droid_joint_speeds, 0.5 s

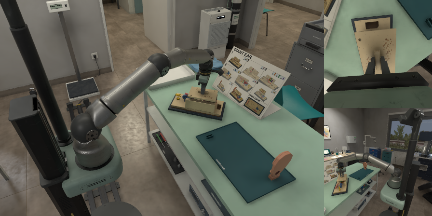R joints -12 62 12 49 -12 70 65, 714 202 138, 1 0 -100, -69 -72 -1, 15. Torso joints 572. Base. Camera 48 -720 920, 31 71 -63, 91 -42 -2

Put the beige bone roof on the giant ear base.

[0.00, 0.02, -0.01, 0.02, 0.00, -0.04, 0.02, 1.00, 0.000, 0.000, 0.000, 0.000]
